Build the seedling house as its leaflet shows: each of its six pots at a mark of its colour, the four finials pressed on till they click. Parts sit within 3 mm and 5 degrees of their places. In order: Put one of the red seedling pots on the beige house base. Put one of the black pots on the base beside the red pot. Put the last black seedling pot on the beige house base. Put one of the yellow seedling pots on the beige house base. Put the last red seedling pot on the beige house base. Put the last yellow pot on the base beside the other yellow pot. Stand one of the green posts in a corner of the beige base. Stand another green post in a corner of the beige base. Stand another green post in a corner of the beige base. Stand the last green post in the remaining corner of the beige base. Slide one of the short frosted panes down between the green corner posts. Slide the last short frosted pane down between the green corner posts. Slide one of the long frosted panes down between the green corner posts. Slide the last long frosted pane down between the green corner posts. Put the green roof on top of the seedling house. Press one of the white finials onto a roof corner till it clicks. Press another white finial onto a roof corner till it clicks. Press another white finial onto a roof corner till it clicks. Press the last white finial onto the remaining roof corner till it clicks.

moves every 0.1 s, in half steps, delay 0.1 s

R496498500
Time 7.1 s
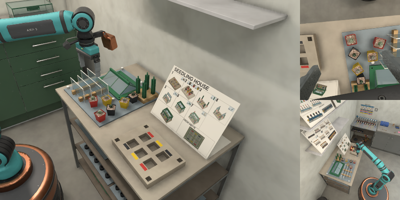C536 R436634481500600500427500568110

B502495500
B506483500
R501498498 B512468500
B517455501
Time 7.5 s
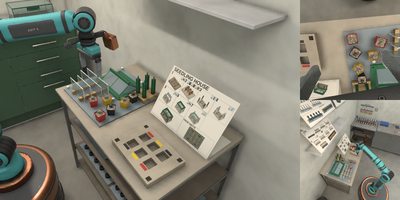C536 R439634480500600500427500568110

B520450501
B519451501
B515461500
B509476500
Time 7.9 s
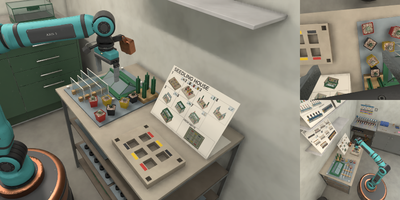C536 R460634472499600500427500568110

hold
hold
hold
hold
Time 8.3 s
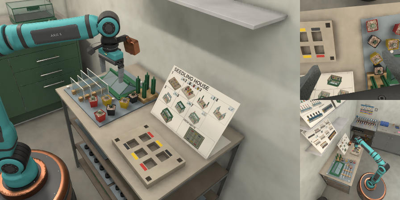C536 R462634471500600500427500568110

hold
hold
hold
R490514505500500500460
R484534509500500500460
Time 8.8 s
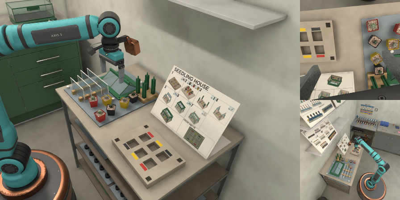C536 R463634470500600500427500568110

R470564516500500500460
R461588524
R452608529
R449616532
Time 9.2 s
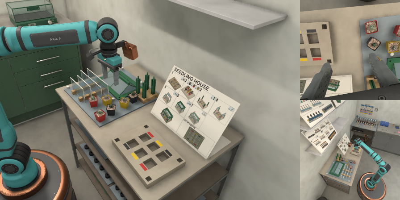C536 R460642473499600500427500568066

R447620533501500498500
R447622533
R447624533
R447624533
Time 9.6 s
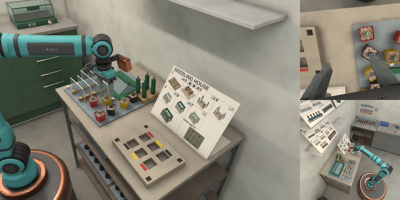C536 R452662478500600500427500568066

R449618532
R452610529
R461588524
R470566516
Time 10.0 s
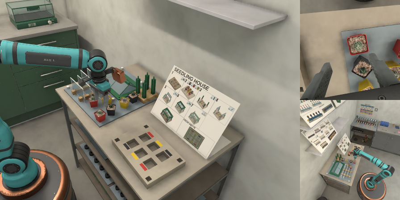C536 R444682483500600500427500568066

R481536510
hold
hold
hold
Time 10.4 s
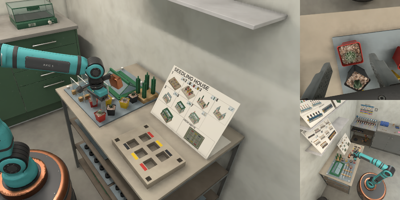C536 R440691485500600500427500568066

R498498499
hold
R496498499
R496496499
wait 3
R498510499
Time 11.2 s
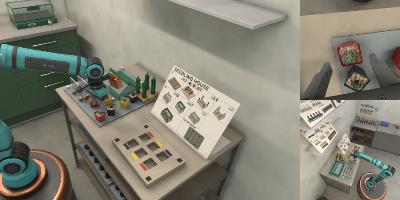C536 R440690485500600500427500568066

R500522500500502500500
R499532502
R499534502
R499532502
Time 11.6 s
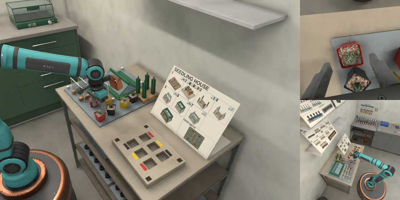C536 R440693485500600500427500569066

R500530500
R500530500
R498530499
R498530499
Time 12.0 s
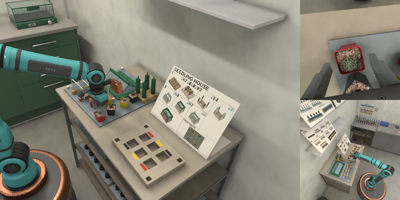C536 R440699486500600500427500569066

R498528499
R498520499
hold
hold
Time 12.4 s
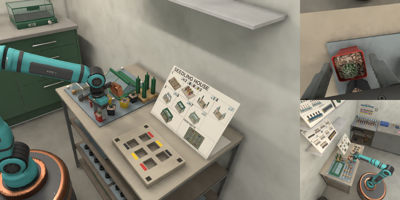C536 R440704486500600500427500569066

hold
hold
R498498499500500500474
hold
hold
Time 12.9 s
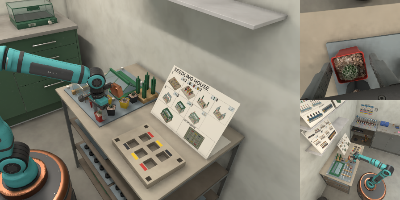C536 R440704486500600500427500569065

hold
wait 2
R497478501
R501458498
R512432485
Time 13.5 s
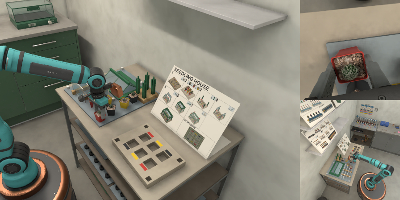C536 R440704486500600500427500569049

R528420466500502500500
R553432439500504500500
R573452417500506500500
R587478401498508499500
